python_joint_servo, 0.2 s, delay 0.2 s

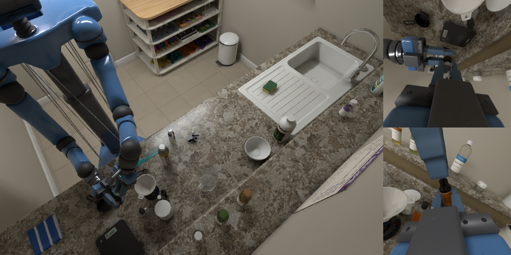R joints -11 17 100 3 -32 -39, 731 -87 273, 97 21 -7, 21 -78 59, 23. L joints -13 60 64 32 -103 129, 717 -48 327, 15 -57 -81, 97 22 2, 20. Torso joints 761. Base. Camera 1103 79 1215, -43 28 -86, 61 79 -4
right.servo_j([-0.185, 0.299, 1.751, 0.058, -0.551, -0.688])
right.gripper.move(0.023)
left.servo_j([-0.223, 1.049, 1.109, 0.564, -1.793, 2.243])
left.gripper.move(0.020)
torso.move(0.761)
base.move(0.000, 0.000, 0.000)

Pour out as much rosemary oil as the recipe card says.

right.gripper.move(0.017)
left.servo_j([-0.213, 1.060, 1.132, 0.571, -1.825, 1.753])
left.gripper.move(0.014)
